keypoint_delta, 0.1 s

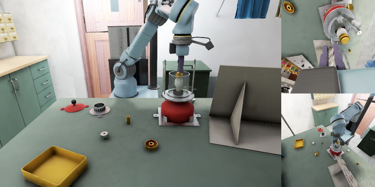R 143 178 651, 1 100 0, 6 0 100, 13. Base. Camera 405, -1 39 92, 100 3 0

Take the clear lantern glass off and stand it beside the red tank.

R502502500501499501501499501 B500500500
